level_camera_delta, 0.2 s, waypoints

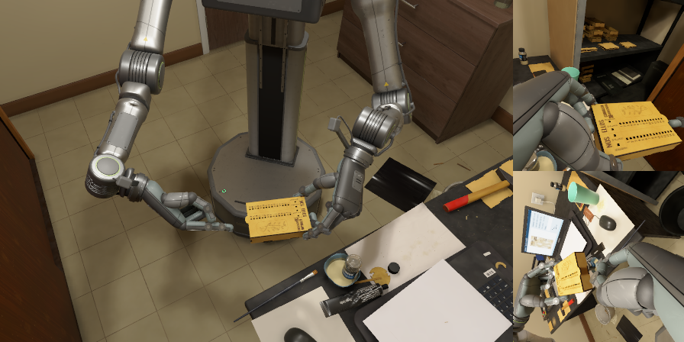R -92 728 501, 93 0 35, 24 73 -64, 0, tips 39 92 113, 34 127 147, 6 48 76, -12 44 70, -26 44 65. L 103 749 466, -70 71 -10, -15 -1 99, 61, tips 20 -2 149, 19 -103 149, 6 -58 129, -12 -50 67, -26 -49 61. Camera 1020, -1 78 62, 100 1 0

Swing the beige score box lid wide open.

R504499498500498500500t500500500i500506497m500500500r500500500l500500500 L493499497500501500485t500454494i503545491m500493507r500500500l500500500
